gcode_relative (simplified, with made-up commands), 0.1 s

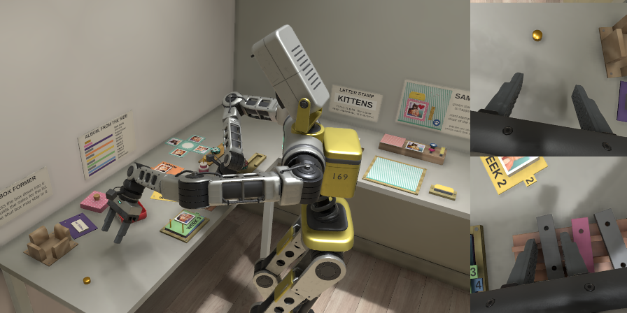R 375 -132 28, 47 -16 -87, -33 -94 0, 32. L 622 222 102, 36 43 -83, 76 -65 0, 66. Base. Camera 142 1226 1007, 9 -86 -50, -99 -11 3

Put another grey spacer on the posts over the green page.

T1 G91 G1 X0.0 Y0.0 Z0.0 A0.0 B0.0 C0.0 S18.6
